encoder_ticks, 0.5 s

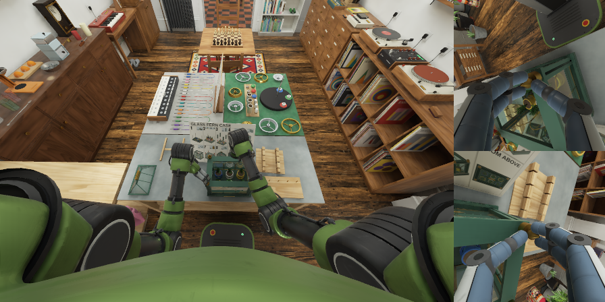R joints -26 12 96 2 -107 94, 519 -100 225, 23 -57 -79, 30 -73 62, 6, tips 0 -11 144, 12 11 146, -12 14 146. L joints -3 -7 118 -2 -110 -118, 360 134 226, -32 -53 -78, 40 68 -62, 5, tips 0 11 145, 12 -11 146, -12 -12 146. Torso joints 816. Base. Camera 100 8 986, 51 2 -86, 5 -100 0
1757,2182,3135,2071,828,3120,6,0,-11,144,12,11,146,-12,14,146,2010,1964,3389,2028,797,706,5,0,11,145,12,-11,146,-12,-12,146,816,0,0,2048

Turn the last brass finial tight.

1836,2329,2922,2058,915,3823,0,0,-8,143,12,8,145,-12,11,146,1864,2062,3285,2046,816,127,0,0,8,144,12,-9,145,-12,-9,145,816,0,0,2048
